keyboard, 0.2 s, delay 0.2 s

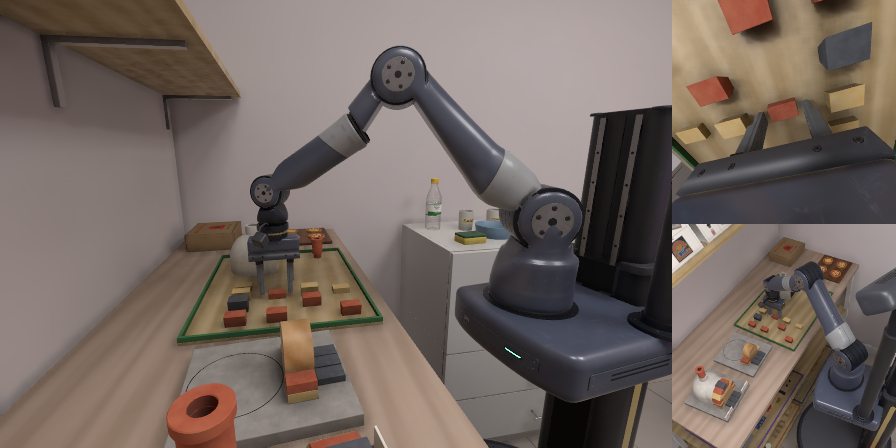R -142 305 695, 0 100 0, -98 0 -18, 52. Base. Camera 335, 0 22 98, 100 1 0

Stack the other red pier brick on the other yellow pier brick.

> a1 f1
